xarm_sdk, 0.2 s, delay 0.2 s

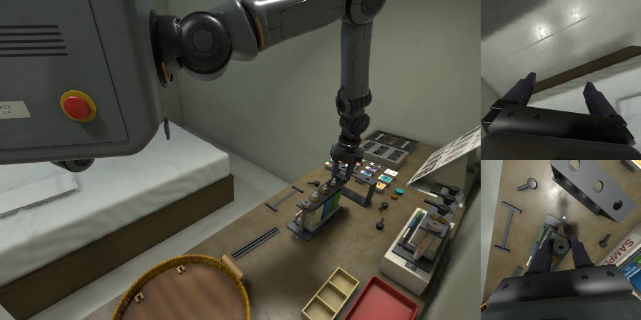R 184 -702 944, 0 0 -100, -31 -95 0, 39. L 505 -1 1004, 0 0 -100, 0 100 0, 94. Base. Camera -453 -250 1423, 85 -11 -51, -13 -99 -1
right.set_servo_cartesian([184.3, -701.8, 943.6, 179.8, 0.2, -17.8])
right.set_gripper_position(354)
left.set_servo_cartesian([505.3, -1.1, 1003.6, 180.0, 0.0, -180.0])
left.set_gripper_position(850)
base.move(0.0, 0.0, 0.0)

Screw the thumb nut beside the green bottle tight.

right.set_servo_cartesian([184.6, -702.0, 943.8, 180.0, -0.2, -18.1])
right.set_gripper_position(2)
left.set_servo_cartesian([505.2, -1.0, 1003.3, 180.0, 0.0, -180.0])
